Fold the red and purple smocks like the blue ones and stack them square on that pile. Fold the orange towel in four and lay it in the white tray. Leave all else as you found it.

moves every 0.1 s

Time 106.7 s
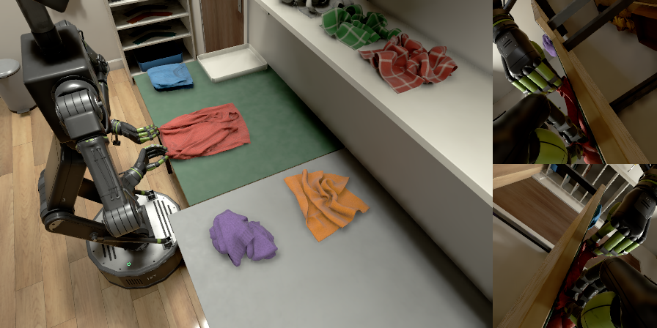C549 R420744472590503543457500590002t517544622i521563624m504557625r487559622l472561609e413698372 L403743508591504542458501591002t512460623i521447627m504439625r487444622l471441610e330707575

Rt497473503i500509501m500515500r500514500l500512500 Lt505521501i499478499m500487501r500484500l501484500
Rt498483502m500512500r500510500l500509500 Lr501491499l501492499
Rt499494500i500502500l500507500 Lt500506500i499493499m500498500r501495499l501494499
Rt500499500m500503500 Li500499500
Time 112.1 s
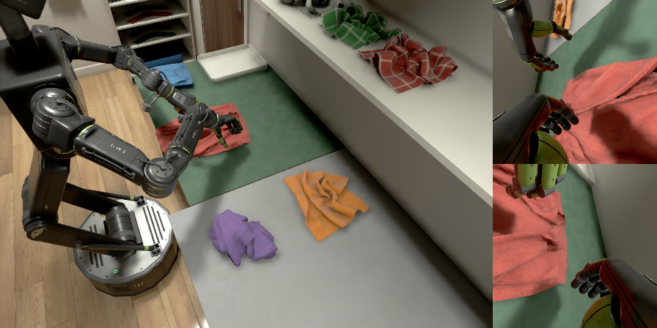C549 R484724479534593486538500593062t515508625i521585625m504585625r487586622l473588610e441674389 L444724510514593534408499539060t515491624i521416625m504416625r488415622l472413609e369691564

R513498505503512507500 L508499490493489502500
R511498505503512506500 L507498490494489502500
R510499505504512505500e504500512 L506498489494489501500
R509500506504513505500 L505500488493488501500
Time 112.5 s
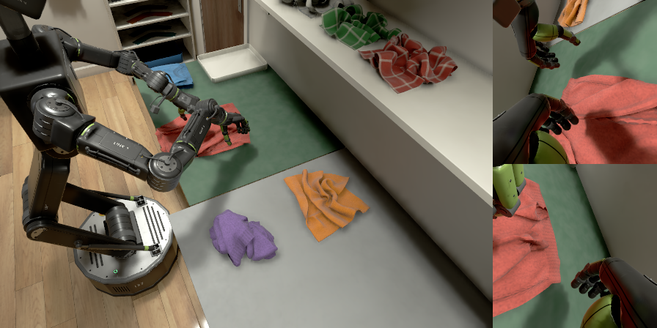C549 R490725481521597486554500584062t515508625i521585625m504585625r487586622l473588610e442674395 L447724505506597526403500523060t515491624i521416625m504416625r488415622l472413609e373693557

R509501506504513505500 L504502487493488501500
R507503507504512504500 L504504486494488500500e507504485
R506506508504512504500 L504505485494488499500e506505484
R505508509504513504500 L503507484495488499500
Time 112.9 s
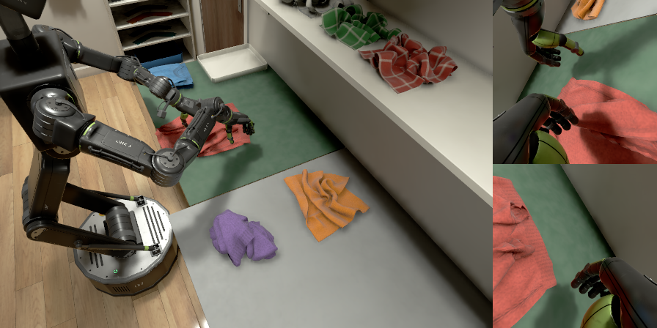C549 R493727484511599489570500572062t515508625i521585625m504585625r487586622l473588610e443676400 L449727498501599516400500504060t515491624i521416625m504416625r488415622l472413609e376696550

R504509510504513503500 L502509483495488500500
R503510511505513502500 L502510482495488499500
R502512512505514502500 L502511481495487498500
R501513512504514502500 L501513480495487498500
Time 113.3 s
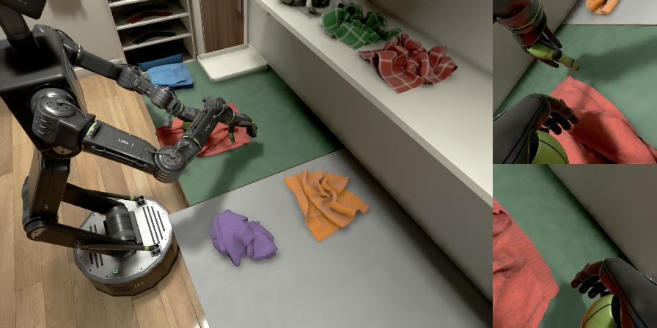C549 R495732489504600494583499556062t515508625i521585625m504585625r487586622l473588610e442681407 L451732490499600508401501485060t515491624i521416625m504416625r488415622l472413609e377700540

R500512511504513501500 L500513479496488498500
R499512510503512501500 L500511481497489498500e505502481
R499511509503511500500 L499510483497490499500e508496487
R499507508502508500500 L500507488498492499500e508495491
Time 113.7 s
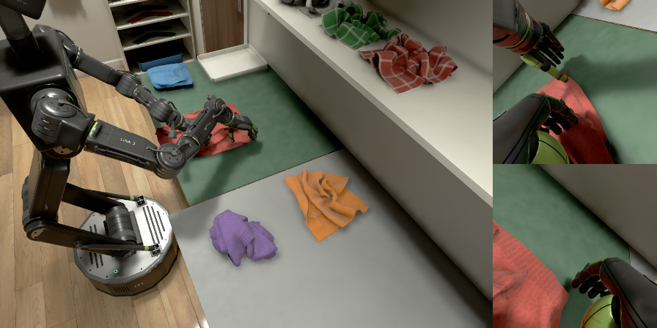C549 R495738494502600499592499539062t515508625i521585625m504585625r487586622l473588610e441685413 L451737481500600502405501468060t515491624i521416625m504416625r488415622l472413609e379702531

R498505505501505500500 L499505491498494499500e505497494
R498502502501503500500 L499501496499497499500
L499499499
hold
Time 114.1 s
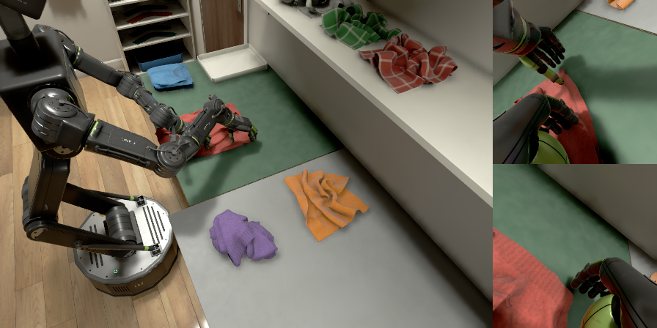C549 R495740495501600501594499534062t515508625i521585625m504585625r487586622l473588610e440686415 L451739478501600501407502462060t515491624i521416625m504416625r488415622l472413609e380701529

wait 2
L498499501
R498498501
hold
R498498500 L498498500
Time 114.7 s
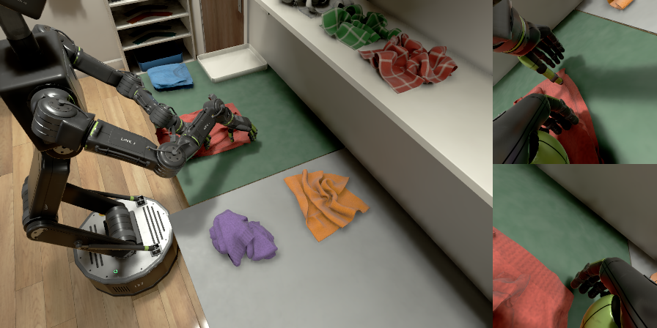C549 R495739495501600501594499534062t515508625i521585625m504585625r487586622l473588610e440686415 L451739478501600501407502463060t515491624i521416625m504416625r488415622l472413609e380701530

R498498500
hold
L499500501
R498501500 L499502500500501500500
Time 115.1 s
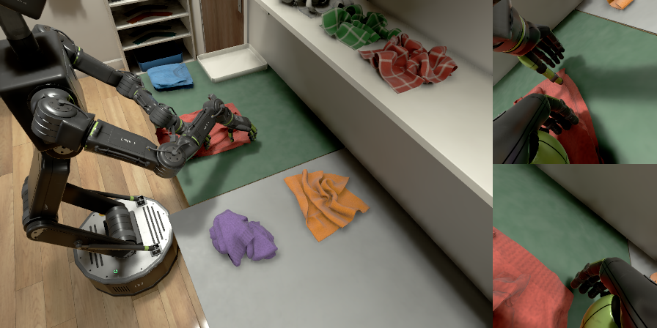C549 R495739495501600501594498534062t515508625i521585625m504585625r487586622l473588610e440686415 L451739478501600501407501463060t515491624i521416625m504416625r488415622l472413609e380701530

R497504500500499500500 L500505500500502500500e503496504
R496508499500498500500 L500508500500503500500e504494506
R496510498500498500500 L501509500500504500500e503495506
R496510498500498500500 L501510499500504500500e503496504
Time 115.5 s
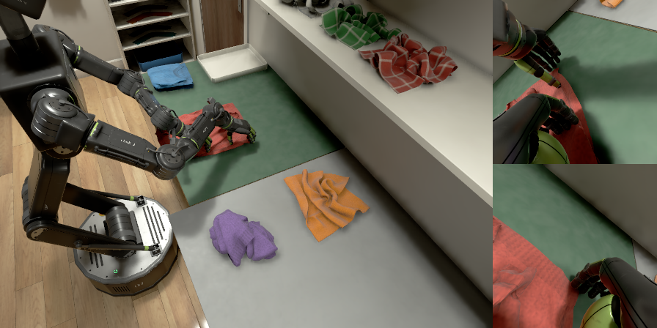C549 R494743494501600501593499537062t515508625i521585625m504585625r487586622l473588610e439687414 L452743478501600501405501468060t515491624i521416625m504416625r488415622l472413609e381700531

R496508499500498500500 L501509499500503500500e503495504
R497505499500498499500 L500506500499502500500e503495504
R497503500 L500506501e503496504
R498503500 L499506501500501500500m500499501
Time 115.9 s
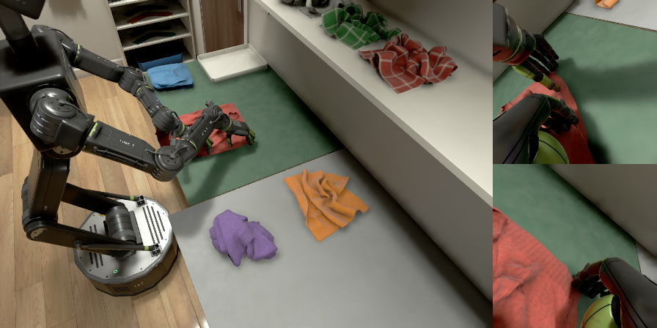C549 R493745494502600501592498539061t514509624i521585625m504586625r487586622l473588610e438689414 L452744477502600500405501470061t515493624i521416625m504417624r488415621l472413609e383697533

Lt501498500m500498501
hold
Lt501497501m501497501
hold
Rt501506500i500495500m500495500r500495500l500497500 Lt500493500i500505500m501504501r500505500l500505500
Lt500495500
